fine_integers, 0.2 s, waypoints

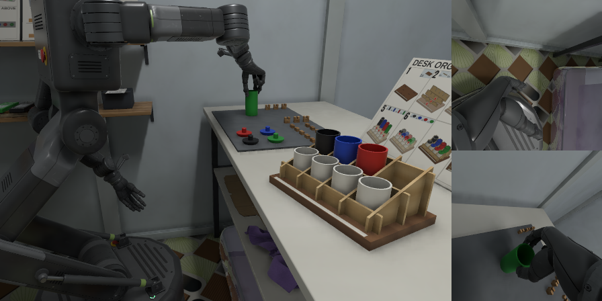R 668 -16 870, 7 1 -100, 98 20 7, 48, tips 15 14 124, 24 78 126, 6 77 125, -10 41 64, -21 39 58. L 219 193 409, 46 -75 -48, -18 -61 77, 96, tips 15 12 123, 21 -106 124, 4 -106 125, -13 -107 122, -28 -104 102. Base. Camera -211 -1010 1091, 56 75 -34, 80 -60 -1
66769,-1599,86968,19535,24032,770,4788,1482,1447,12437,2394,7774,12551,603,7695,12548,-986,4058,6439,-2108,3927,5810,21884,19285,40926,21382,604,6318,9600,1506,1201,12308,2110,-10569,12422,398,-10623,12529,-1253,-10689,12155,-2813,-10438,10221,0,0,0

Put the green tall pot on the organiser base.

66808,-1560,88579,19531,24029,774,3288,1582,2947,12237,2294,6874,12451,603,6895,12348,-986,4058,6139,-2008,3927,5510,21893,19307,40921,21390,595,6330,9600,1502,1194,12310,2112,-10562,12425,395,-10616,12531,-1257,-10692,12153,-2817,-10435,10224,11,-21,0
